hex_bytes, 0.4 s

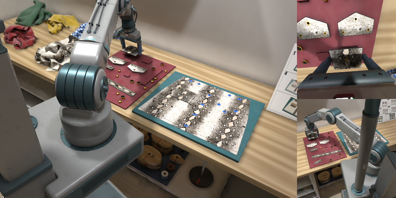R -68 652 1248, 10 98 16, -83 -1 56, 99. Base. Camera 712, 2 62 78, 100 -4 0

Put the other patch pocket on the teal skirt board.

8E437073F800800800337800800800
